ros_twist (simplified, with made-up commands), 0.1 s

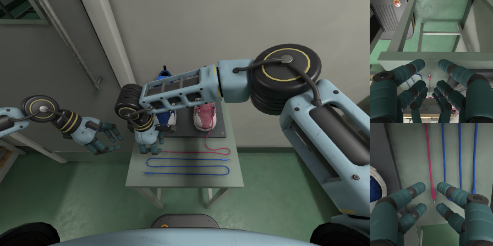R 385 106 872, -1 -9 -100, -99 11 0, 15, tips 19 -16 131, 19 16 131, -19 16 131, -19 -15 131. L 387 247 883, 0 -51 -86, 100 0 0, 18, tips 19 17 131, 19 -17 131, -19 -16 131, -19 16 131. Base. Head 0 55. Camera 140 3 1370, 56 0 -83, 0 -100 0

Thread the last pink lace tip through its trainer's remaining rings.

right_twist: {linear: {x: 0.003, y: -0.028, z: -0.061}, angular: {x: 0.00, y: -0.07, z: 0.32}}
right_gripper: {position: 0.007}
right_thumb: {thumb_x: 0.000, thumb_y: 0.023, thumb_z: 0.000}
right_index: {index_x: 0.000, index_y: -0.024, index_z: 0.000}
right_middle: {middle_x: 0.000, middle_y: -0.024, middle_z: 0.000}
right_ring: {ring_x: 0.000, ring_y: 0.024, ring_z: 0.000}
left_twist: {linear: {x: -0.005, y: 0.000, z: -0.119}, angular: {x: 0.31, y: 0.00, z: 0.00}}
left_gripper: {position: 0.018}
left_thumb: {thumb_x: 0.000, thumb_y: 0.000, thumb_z: 0.000}
left_index: {index_x: 0.000, index_y: 0.000, index_z: 0.000}
left_middle: {middle_x: 0.000, middle_y: 0.000, middle_z: 0.000}
left_ring: {ring_x: 0.000, ring_y: 0.000, ring_z: 0.000}
cmd_vel: {linear: {x: 0.000, y: 0.000}, angular: {z: 0.00}}
head: {pan: 0.00, tilt: 0.00}
